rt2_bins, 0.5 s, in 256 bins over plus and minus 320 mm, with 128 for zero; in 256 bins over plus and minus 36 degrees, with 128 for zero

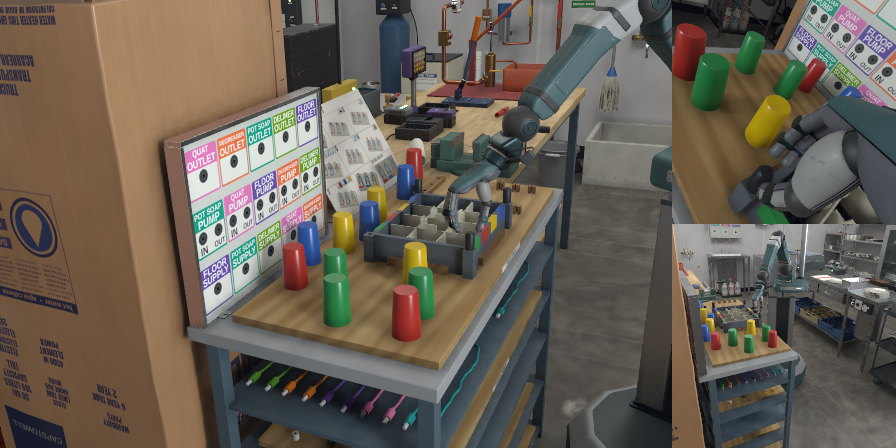R 626 -269 133, 16 15 -98, 72 -69 1, 27, tips 15 26 124, 24 68 125, 6 68 125. Base. Camera 1746 520 689, -63 -68 -37, -72 70 -5

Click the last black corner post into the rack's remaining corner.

0 103 95 137 102 140 131 177 128 128 128 128 128 128 128 128 128 128 128 128
